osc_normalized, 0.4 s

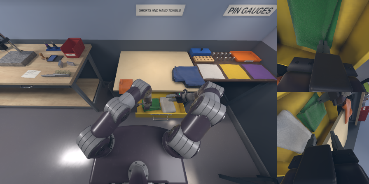R 451 -289 836, 29 76 -58, 19 55 81, 51. L 413 -80 716, 16 -1 -99, -99 -1 -16, 3. Base. Head 0 56. Camera 14 -3 1592, 56 0 -83, 0 -100 0

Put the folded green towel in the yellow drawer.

[0.000, 0.000, 0.000, 0.000, 0.000, 0.000, -0.07, -0.072, -0.030, 0.008, 0.006, 0.119, 0.071, 0.95, 0.000, 0.000, 0.000, 0.000, 0.000]
